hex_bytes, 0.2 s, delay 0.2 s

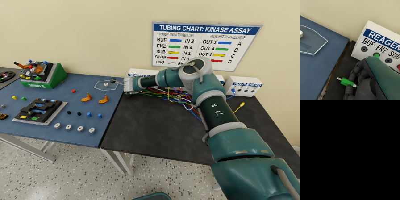R -144 533 561, -25 96 8, 17 -4 98, 2, tips 17 35 106, 19 57 107, 6 45 62, -11 43 55, -22 43 50. Base. Head -12 46. Camera 530, 0 72 69, 100 0 0

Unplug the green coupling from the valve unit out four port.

800800800800800800F877F77A98217F884F8208008007F18008008008038017F0800800800800800
